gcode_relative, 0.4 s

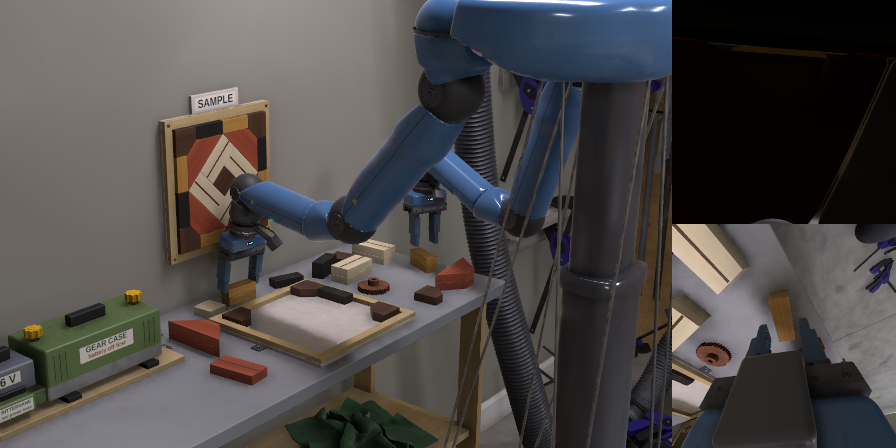R 484 -295 74, -1 0 -100, -39 -92 0, 42. L 671 155 48, 19 -2 -98, -11 -99 0, 77. Base. Camera -868 1646 852, 61 -73 -30, -76 -64 0

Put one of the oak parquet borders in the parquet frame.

T2 G91 G1 X-22.8 Y-11.9 Z25.4 A0.0 B0.0 C1.7 S66.8
